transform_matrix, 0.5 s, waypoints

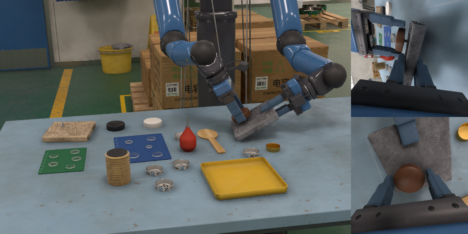R 554 64 860, -3 50 -87, 100 -4 -5, 69. L 570 144 867, 5 -87 -50, -3 50 -87, 23. Base. Camera 2040 -29 1372, -94 -7 -33, -6 100 -3
right matrix: 0.056 0.998 -0.026 0.554 0.865 -0.035 0.500 0.064 0.499 -0.050 -0.865 0.860; gripper: 0.069
left matrix: -0.998 -0.031 0.048 0.570 -0.057 0.498 -0.865 0.144 0.003 -0.866 -0.499 0.867; gripper: 0.023
base: 0.000 0.000 0.000

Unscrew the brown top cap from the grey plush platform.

right matrix: 0.816 0.577 -0.025 0.554 0.511 -0.701 0.498 0.063 0.270 -0.419 -0.867 0.860
left matrix: -0.998 -0.028 0.049 0.570 -0.056 0.499 -0.865 0.144 0.000 -0.866 -0.499 0.867; gripper: 0.000
